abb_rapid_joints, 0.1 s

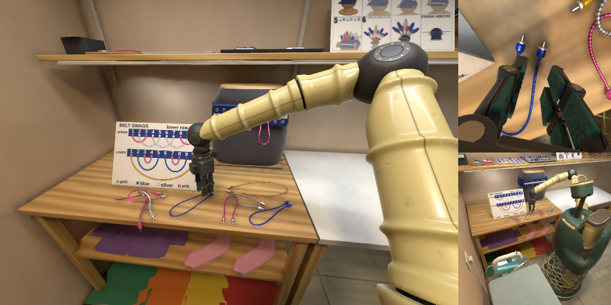R joints 132 22 53 109 -55 -65 127, 651 5 859, -1 0 -100, -87 -50 1, 28. Torso joints 413. Head -9 28. Camera 140 -15 1290, 87 -14 -47, -16 -99 0
MoveAbsJ [132.5,21.8,53.5,109.4,-55.0,-64.8,126.6], vmax, fine, tool0;
g_MoveTo 27.9;
Set_torso [413.3];
Set_head [-9.0,28.0];

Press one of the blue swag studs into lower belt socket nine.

MoveAbsJ [132.4,21.8,53.4,109.4,-55.1,-64.7,126.6], vmax, fine, tool0;
g_MoveTo 19.0;
